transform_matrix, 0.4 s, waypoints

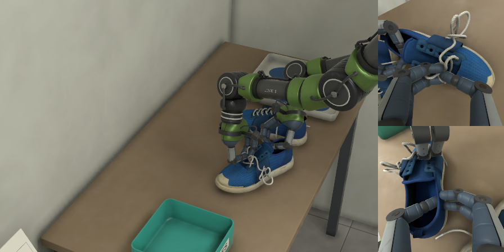R 485 18 57, 37 56 -74, 83 -56 0, 1, tips 0 -10 129, 12 6 129, -12 10 130. L 516 104 72, -28 -28 -92, 21 92 -34, 0, tips 0 5 129, 12 -4 130, -12 -2 130. Base. Camera 23 1438 1213, 37 -72 -59, -89 -45 -1
right matrix: 0.412 0.831 0.373 0.485 0.618 -0.556 0.555 0.018 0.669 0.002 -0.743 0.057; gripper: 0.001; thumb: 0.000 -0.010 0.129; index: 0.012 0.006 0.129; middle: -0.012 0.010 0.130
left matrix: -0.938 0.205 -0.279 0.516 0.283 0.918 -0.276 0.104 0.200 -0.338 -0.920 0.072; gripper: 0.000; thumb: 0.000 0.005 0.129; index: 0.012 -0.004 0.130; middle: -0.012 -0.002 0.130
base: 0.000 0.000 0.000

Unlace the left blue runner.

right matrix: 0.410 0.830 0.379 0.483 0.618 -0.558 0.554 0.017 0.671 0.007 -0.742 0.048; gripper: 0.000; thumb: 0.000 0.008 0.116; index: 0.012 -0.004 0.123; middle: -0.012 -0.003 0.122
left matrix: -0.856 0.204 -0.475 0.518 0.334 0.920 -0.206 0.109 0.395 -0.335 -0.855 0.085; thumb: 0.000 -0.011 0.115; index: 0.012 0.010 0.122; middle: -0.012 0.010 0.122
